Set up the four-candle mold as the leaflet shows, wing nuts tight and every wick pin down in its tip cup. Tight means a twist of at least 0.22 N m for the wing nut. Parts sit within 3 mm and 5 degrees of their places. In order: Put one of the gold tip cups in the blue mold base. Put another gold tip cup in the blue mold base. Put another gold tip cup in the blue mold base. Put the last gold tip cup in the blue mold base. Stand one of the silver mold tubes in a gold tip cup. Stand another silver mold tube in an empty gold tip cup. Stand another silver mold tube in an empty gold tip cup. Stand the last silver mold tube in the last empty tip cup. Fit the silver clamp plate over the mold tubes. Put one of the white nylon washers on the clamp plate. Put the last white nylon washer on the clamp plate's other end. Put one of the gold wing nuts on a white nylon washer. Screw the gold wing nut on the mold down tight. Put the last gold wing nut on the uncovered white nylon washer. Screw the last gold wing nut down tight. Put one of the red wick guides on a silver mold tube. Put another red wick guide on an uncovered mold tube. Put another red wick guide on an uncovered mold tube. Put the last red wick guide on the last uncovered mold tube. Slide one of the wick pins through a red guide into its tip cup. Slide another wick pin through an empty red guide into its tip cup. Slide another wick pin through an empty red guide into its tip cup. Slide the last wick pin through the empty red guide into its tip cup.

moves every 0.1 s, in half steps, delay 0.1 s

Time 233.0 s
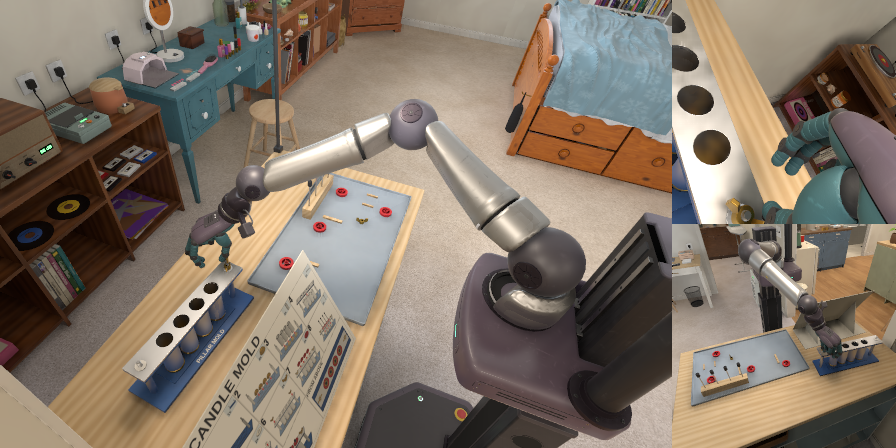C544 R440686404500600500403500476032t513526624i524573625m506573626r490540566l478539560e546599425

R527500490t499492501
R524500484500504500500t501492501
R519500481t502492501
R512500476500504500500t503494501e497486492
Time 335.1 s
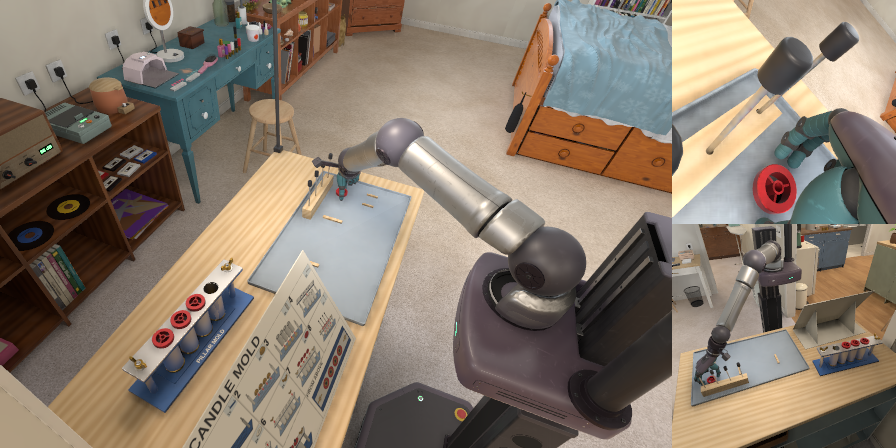C544 R521718516500600500506500600053t515513624i524581625m507581625r490540566l478539559e542609423

hold
hold
Rt500505500i500495500m500495500
hold
Rt500505500i500495500
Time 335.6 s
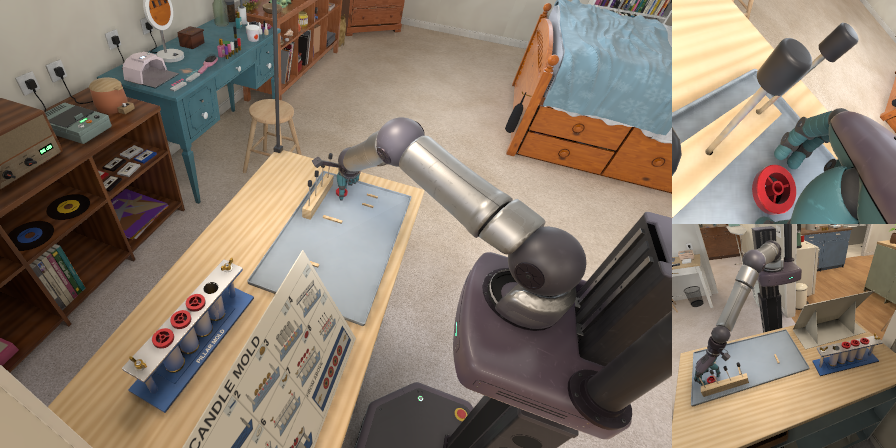C544 R521718516500600500506500600049t515515624i524579625m507579625r490540566l478539559e542608423

Rt500504500i500496500m500496500
Rt500504500i500496500m500496500
Ri500496500m500496500
Rt500504500i500496500m500496500
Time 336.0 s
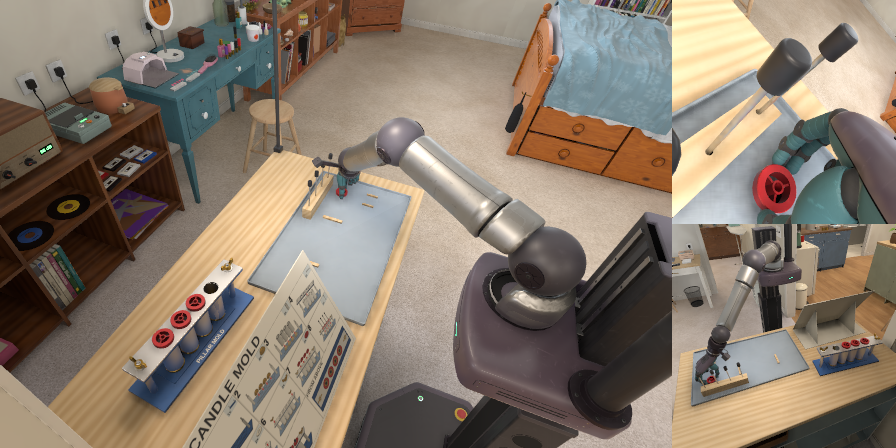C544 R521718516500600500506500600039t515520624i524574625m507573625r490540566l478539559e542608423

Rt500499500i500496500m500496500
Rt499500500i500501500m499500500
Rt500505499i499499500m500499500r500500499
Rt501511498i499498499m500498499r500500497l501500497
Rt501509499m500496499
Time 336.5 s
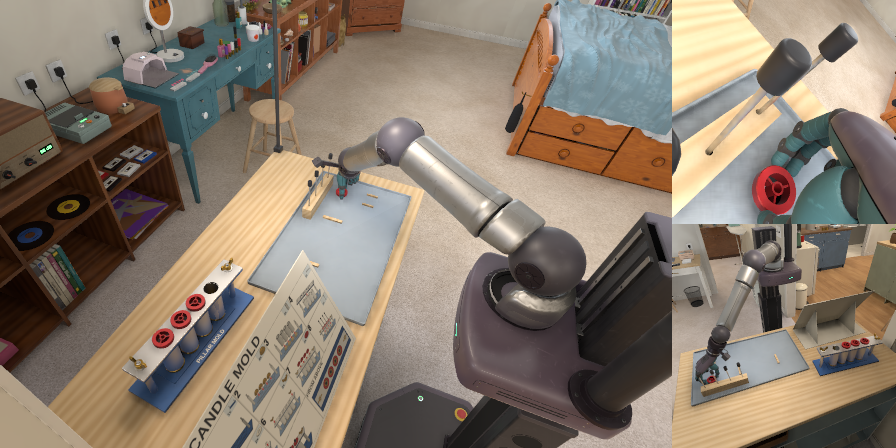C544 R521718516500600500506500600037t515519624i524572625m506572625r490540566l478539559e542608423

Ri500495499r500500497
Rt500507499m500495499r500500497l501500498
Rl501500498
Rr500500497l500500498
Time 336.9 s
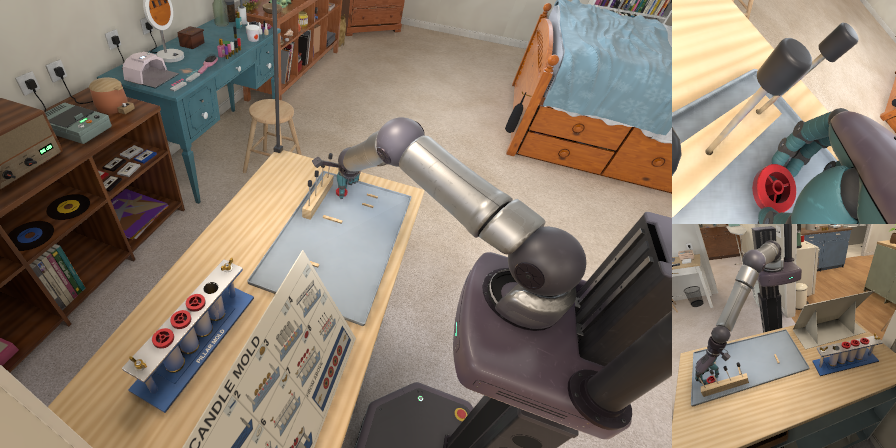C544 R521718516500600500506500600035t515521624i524572625m506571625r490540562l479539556e542608423

Rr500500497l500500498
hold
R499494496500498500500r500501497l500501498
R497478482500494500500
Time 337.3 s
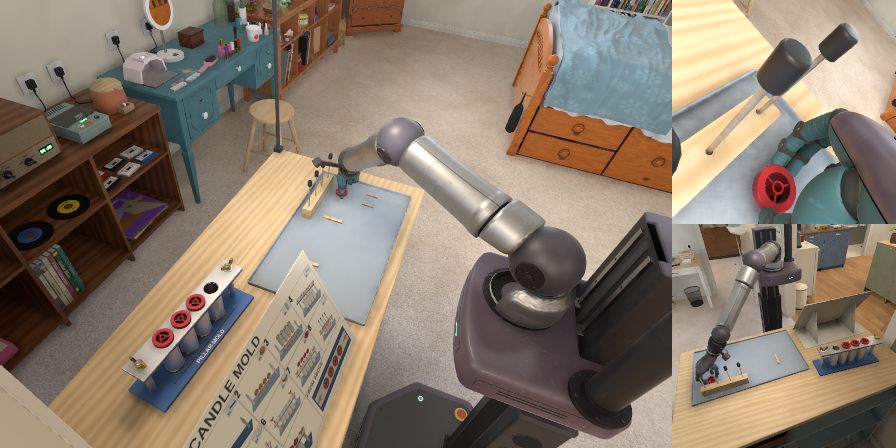C544 R521718516500600500506500600035t515521624i524571625m506571625r490540559l479539554e542608423

R492458461500488500500
R484450426500478500500r500501499l500501499
R475452395500470500500
R472458373500464500500
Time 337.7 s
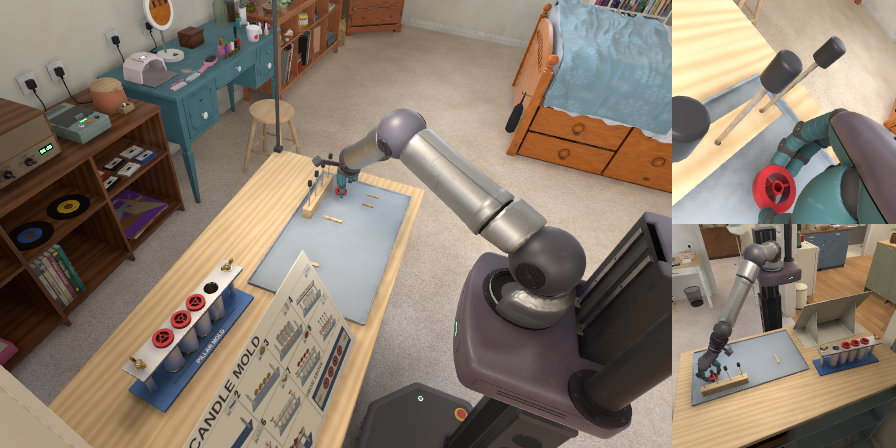C544 R520712508500600500498500600035t515521624i524571625m506571625r490541557l478541552e540597418

R468460363500460500500t501508499r499501499l500501499
R468460361500458500500
R468460361500458500500
R470460363498460500500
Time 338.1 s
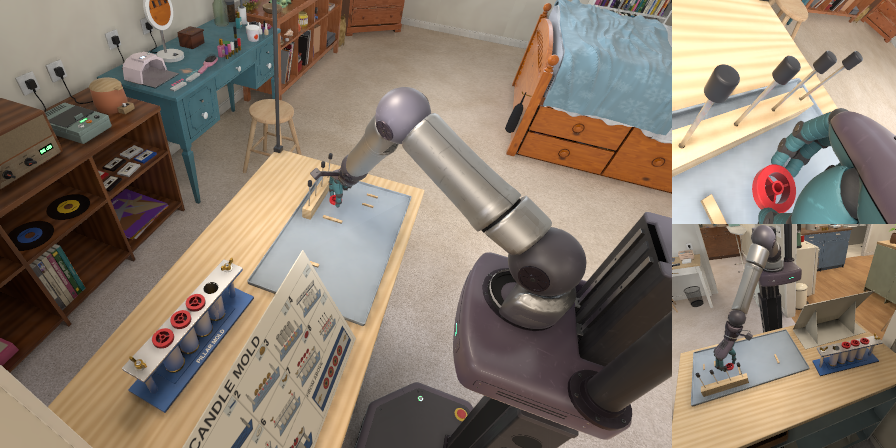C544 R515706489500600501478500598035t515521624i524571625m506571625r490542556l478542551e537585410

R468460363498460500500
R466460364498460500500
R462460364498458500500
R457460367500458500500
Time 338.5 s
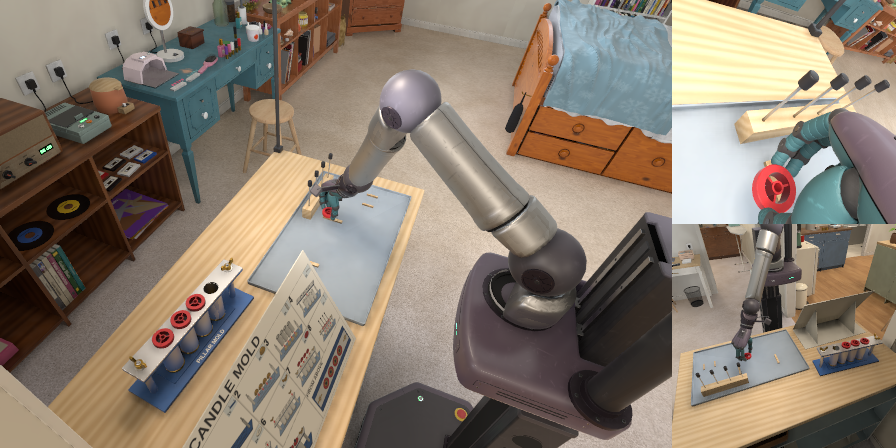C544 R508699464500600500454500589035t515521624i524571625m506571625r490542556l478542551e537571395

R450460372500458500500e506450434
R442460376500458500500e508454438
R435460381498458500500e514458447
R425460386498458500500
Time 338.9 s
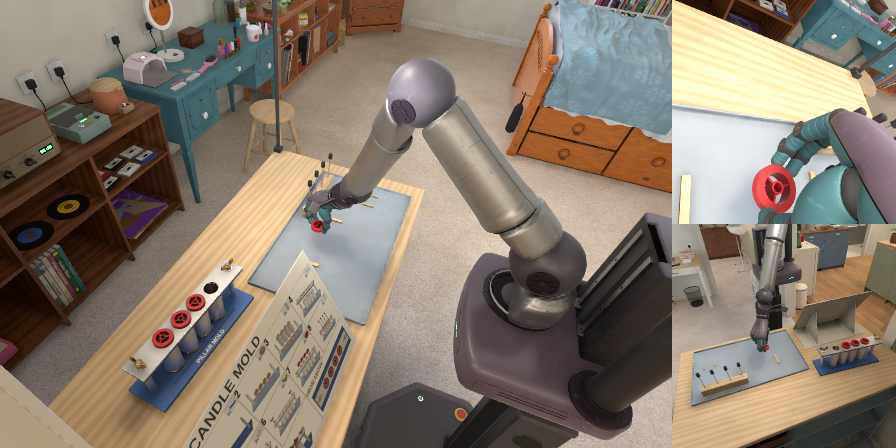C544 R501693445500600501436499577035t515521624i524571625m506571625r490542556l478542551e537564387

R418460391498458500500
R411458397500458500500
R404458402500458500500
R400460406500458500500
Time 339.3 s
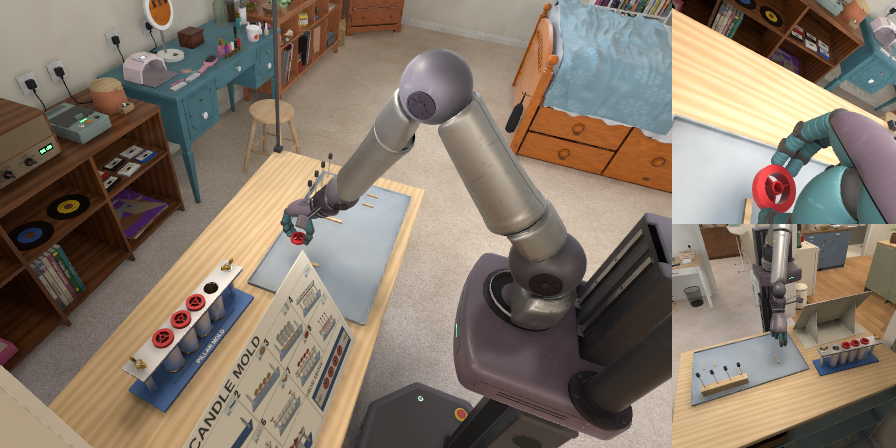C544 R487687427500600501419500559035t515521624i524571625m506571625r490542556l478542551e540558380

R397460411498458500500
R397460411498460500500
R397458411498460500500
R395460411500458502500
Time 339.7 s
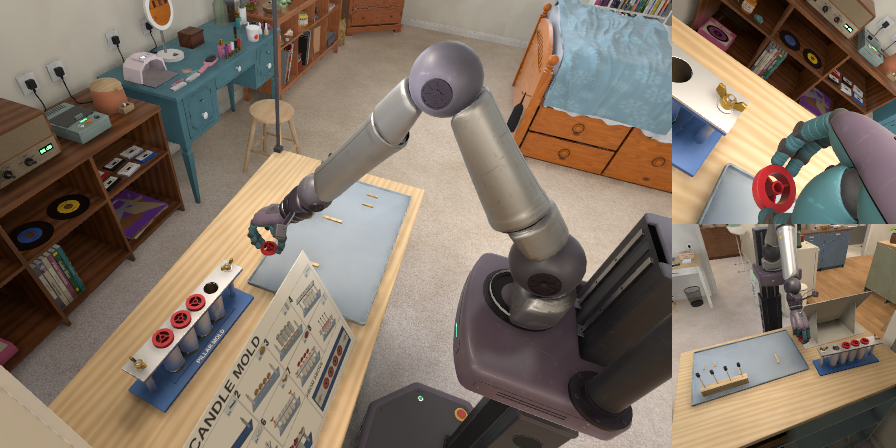C544 R470680411501600500408500538035t515521624i524571625m506571625r490542556l478542551e543557382

R395464411500458502500
R397480413498456502500
R402498418498456500500
R425528437498460500500
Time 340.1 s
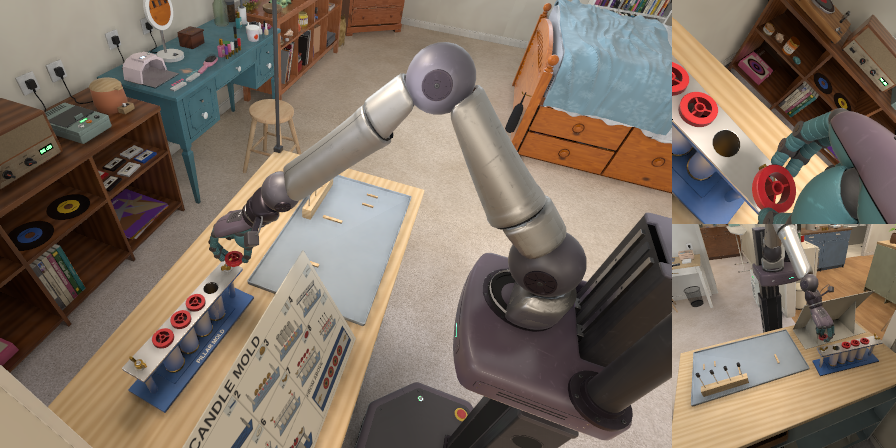C544 R450675394501600501401500512035t515521624i524571625m506571625r490542556l478542551e542564394

R451548459498466502500
R477544479498478502500
R493526491
hold
